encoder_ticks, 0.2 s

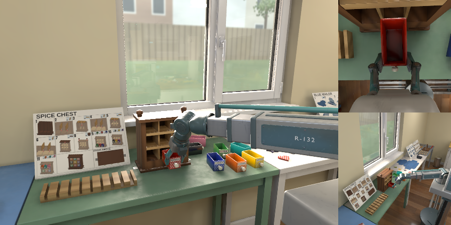R joints -35 85 56 56 -18 -61 38, 630 330 887, 50 2 -87, 3 -100 0, 53. Torso joints 640. Base. Camera -250 652 1318, 92 -31 -23, -32 -95 0
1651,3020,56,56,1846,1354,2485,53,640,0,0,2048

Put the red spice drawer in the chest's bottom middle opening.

1654,3020,57,57,1846,1358,2482,44,640,0,0,2048
